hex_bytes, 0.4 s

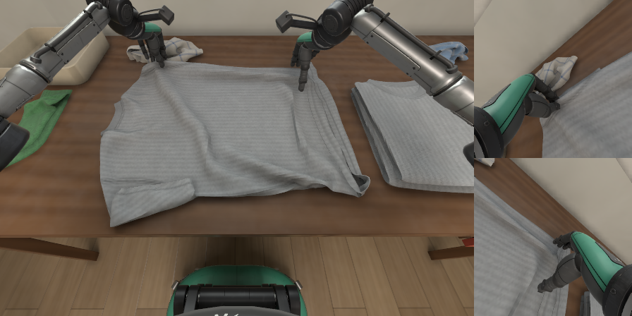R 175 341 502, 0 100 0, 0 0 100, 96, tips 15 -10 123, 21 103 125, 4 103 126, -13 104 122, -28 103 103. L -234 351 581, 0 100 7, -2 7 -100, 0, tips 15 -38 125, 21 -53 126, 8 -52 126, -12 -47 122, -28 -49 109. Base. Head 0 45. Camera 1198, 0 84 54, 100 0 0

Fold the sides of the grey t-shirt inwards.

87480B99A800800800000800800800800800800800800800800800800800800800800800800800800800FFF800800800800800800800800800800800800800800800800800800800800
